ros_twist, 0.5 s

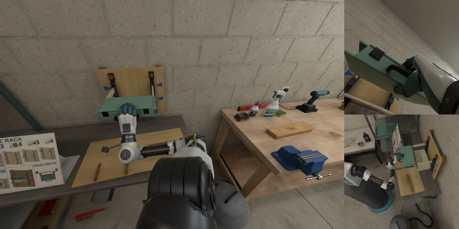R 344 -535 369, 37 -93 0, -1 0 100, 50, tips 15 12 124, 21 77 125, 4 78 125, -13 78 121, -27 77 109. Base. Head -78 35. Camera 9 -93 707, 17 -79 -58, -98 -20 0

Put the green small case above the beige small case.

twist: {linear: {x: 0.009, y: -0.024, z: 0.003}, angular: {x: -0.02, y: 0.01, z: 0.03}}
gripper: {position: 0.035}
thumb: {thumb_x: 0.000, thumb_y: 0.000, thumb_z: 0.000}
index: {index_x: 0.000, index_y: 0.000, index_z: 0.000}
middle: {middle_x: 0.000, middle_y: 0.000, middle_z: 0.000}
ring: {ring_x: 0.000, ring_y: 0.000, ring_z: 0.000}
little: {little_x: 0.000, little_y: 0.000, little_z: 0.000}
cmd_vel: {linear: {x: 0.000, y: 0.000}, angular: {z: 0.000}}
head: {pan: 0.00, tilt: 0.00}
